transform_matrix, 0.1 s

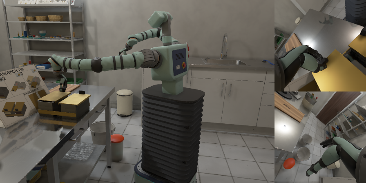R 519 -100 241, 0 0 -100, 100 0 0, 81, tips 13 -10 103, 18 89 104, 3 90 105. L 550 525 108, -13 33 -93, -34 87 36, 9, tips 13 -29 104, 18 -51 105, 4 -51 104. Base. Camera -653 1409 538, 53 -79 -29, -83 -56 2
right matrix: 0.001 1.000 -0.002 0.519 1.000 -0.001 -0.001 -0.100 -0.001 -0.002 -1.000 0.241; gripper: 0.081; thumb: 0.013 -0.010 0.103; index: 0.018 0.089 0.104; middle: 0.003 0.090 0.105
left matrix: -0.931 -0.340 -0.133 0.550 -0.365 0.870 0.332 0.525 0.003 0.357 -0.934 0.108; gripper: 0.009; thumb: 0.013 -0.029 0.104; index: 0.018 -0.051 0.105; middle: 0.004 -0.051 0.104
base: 0.000 0.000 0.000

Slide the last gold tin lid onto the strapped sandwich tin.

right matrix: 0.001 1.000 -0.002 0.520 1.000 -0.001 0.000 -0.100 0.000 -0.002 -1.000 0.241
left matrix: -0.931 -0.339 -0.134 0.545 -0.365 0.868 0.337 0.538 0.003 0.362 -0.932 0.107; gripper: 0.000; thumb: 0.014 -0.042 0.099; index: 0.018 -0.041 0.102; middle: 0.004 -0.046 0.103
